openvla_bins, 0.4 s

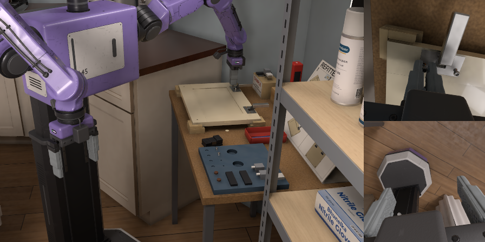R -262 105 1071, -1 90 44, -67 32 -66, 94. L 233 -180 1961, -1 90 44, 15 44 -89, 8. Base. Camera 1548, 1 -90 -44

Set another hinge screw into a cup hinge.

128 128 128 128 128 128 255 128 131 129 128 128 128 14 128 128 128
